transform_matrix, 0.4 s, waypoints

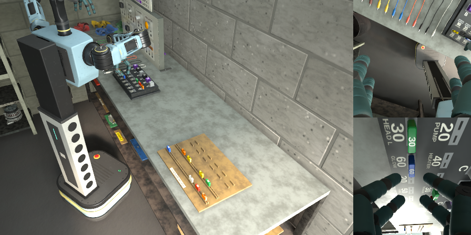R 374 -46 932, -15 -42 -90, 91 -41 4, 29, tips 18 -22 130, 19 23 131, -19 19 130, -19 -19 131. L 402 272 1261, 0 0 -100, 0 -100 0, 112, tips 19 66 131, 19 -66 131, -19 -66 131, -19 66 131. Base. Camera -718 -1222 1828, 64 44 -63, 58 -82 1
right matrix: 0.386 0.911 -0.148 0.374 0.809 -0.411 -0.421 -0.046 -0.444 0.043 -0.895 0.932; gripper: 0.029; thumb: 0.018 -0.022 0.130; index: 0.019 0.023 0.131; middle: -0.019 0.019 0.130; ring: -0.019 -0.019 0.131
left matrix: 1.000 0.001 -0.002 0.402 0.001 -1.000 -0.001 0.272 -0.002 0.001 -1.000 1.261; gripper: 0.112; thumb: 0.019 0.066 0.131; index: 0.019 -0.066 0.131; middle: -0.019 -0.066 0.131; ring: -0.019 0.066 0.131
base: 0.000 0.000 0.000

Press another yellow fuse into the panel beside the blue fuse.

right matrix: 0.390 0.907 -0.157 0.365 0.803 -0.418 -0.425 -0.197 -0.451 0.040 -0.892 0.959; thumb: 0.019 -0.023 0.131; index: 0.019 0.022 0.131; middle: -0.019 0.022 0.131; ring: -0.019 -0.023 0.132
